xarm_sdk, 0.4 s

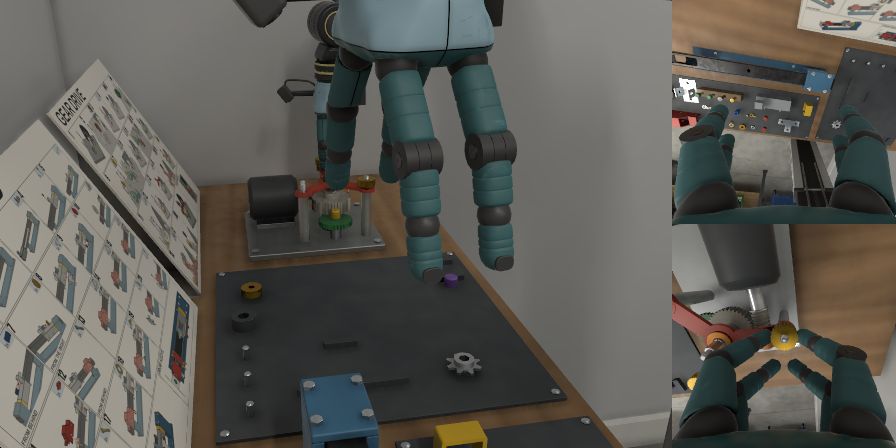R 309 -541 956, 0 0 -100, -28 -96 0, 23, tips 18 -19 131, 19 20 131, -19 12 128, -19 -12 129. L 489 163 1156, 0 0 -100, 0 -100 0, 112, tips 19 66 131, 19 -66 131, -19 -66 131, -19 66 131. Base. Camera 627 473 1286, -28 -88 -39, -95 31 -2
right.set_servo_cartesian([308.5, -540.7, 956.3, -180.0, 0.0, -16.4])
right.set_gripper_position(174)
right.move_thumb(18.3, -19.0, 131.0)
right.move_index(18.6, 20.1, 131.3)
right.move_middle(-18.6, 11.6, 128.5)
right.move_ring(-18.6, -11.5, 128.8)
left.set_servo_cartesian([488.7, 162.8, 1156.1, -179.9, 0.1, 0.0])
left.set_gripper_position(850)
left.move_thumb(18.6, 66.1, 131.0)
left.move_index(18.6, -66.1, 131.0)
left.move_middle(-18.6, -66.1, 131.0)
left.move_ring(-18.6, 66.2, 131.0)
base.move(0.0, 0.0, 0.0)

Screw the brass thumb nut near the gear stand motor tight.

right.set_servo_cartesian([320.0, -528.1, 956.3, -180.0, 0.2, -68.8])
right.set_gripper_position(56)
right.move_thumb(18.4, -14.3, 130.0)
right.move_index(17.6, 12.9, 129.2)
right.move_middle(-18.6, 13.4, 129.5)
right.move_ring(-18.6, -13.1, 129.7)
left.set_servo_cartesian([488.8, 162.7, 1156.0, -179.9, 0.1, 0.0])
